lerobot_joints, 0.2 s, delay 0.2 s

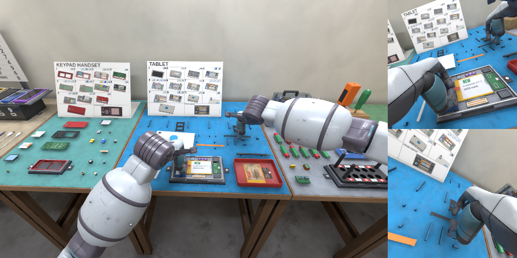R joints 107 40 -90 86 45 -60 69, 915 -190 15, 5 4 -100, 99 -16 4, 3, tips 24 41 133, 27 75 135, 9 54 93. L joints 53 19 -27 119 15 -91 48, 703 59 18, 5 -25 -97, -99 -13 -1, 0, tips 24 -46 134, 27 -69 136, 9 -54 83. Torso joints 393. Base. Camera 237 3 555, 80 3 -60, 4 -100 0
{"right_j1.pos": 107.5, "right_j2.pos": 40.0, "right_j3.pos": -89.8, "right_j4.pos": 85.7, "right_j5.pos": 44.9, "right_j6.pos": -59.6, "right_j7.pos": 69.0, "right_grip.pos": 2, "right_thumb_x.pos": 24.1, "right_thumb_y.pos": 41.4, "right_thumb_z.pos": 132.9, "right_index_x.pos": 26.7, "right_index_y.pos": 75.1, "right_index_z.pos": 135.2, "right_middle_x.pos": 8.8, "right_middle_y.pos": 54.3, "right_middle_z.pos": 92.9, "left_j1.pos": 53.4, "left_j2.pos": 19.5, "left_j3.pos": -27.3, "left_j4.pos": 118.9, "left_j5.pos": 14.7, "left_j6.pos": -91.0, "left_j7.pos": 48.1, "left_grip.pos": 0, "left_thumb_x.pos": 24.3, "left_thumb_y.pos": -45.7, "left_thumb_z.pos": 133.6, "left_index_x.pos": 27.3, "left_index_y.pos": -69.4, "left_index_z.pos": 135.6, "left_middle_x.pos": 8.8, "left_middle_y.pos": -54.3, "left_middle_z.pos": 83.5, "t1.pos": 392.9, "forward.pos": 0.0, "left.pos": 0.0, "turn_left.pos": 0.0}

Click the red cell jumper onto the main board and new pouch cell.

{"right_j1.pos": 107.5, "right_j2.pos": 40.0, "right_j3.pos": -89.8, "right_j4.pos": 85.7, "right_j5.pos": 44.9, "right_j6.pos": -59.6, "right_j7.pos": 69.0, "right_grip.pos": 2, "right_thumb_x.pos": 24.0, "right_thumb_y.pos": 40.8, "right_thumb_z.pos": 132.7, "right_index_x.pos": 26.7, "right_index_y.pos": 75.4, "right_index_z.pos": 135.5, "right_middle_x.pos": 8.8, "right_middle_y.pos": 54.2, "right_middle_z.pos": 92.7, "left_j1.pos": 53.2, "left_j2.pos": 19.9, "left_j3.pos": -27.0, "left_j4.pos": 119.2, "left_j5.pos": 15.4, "left_j6.pos": -90.7, "left_j7.pos": 47.7, "left_grip.pos": 0, "left_thumb_x.pos": 24.3, "left_thumb_y.pos": -48.4, "left_thumb_z.pos": 132.5, "left_index_x.pos": 27.3, "left_index_y.pos": -66.4, "left_index_z.pos": 134.6, "left_middle_x.pos": 8.8, "left_middle_y.pos": -54.3, "left_middle_z.pos": 83.6, "t1.pos": 392.9, "forward.pos": 0.0, "left.pos": 0.0, "turn_left.pos": 0.0}
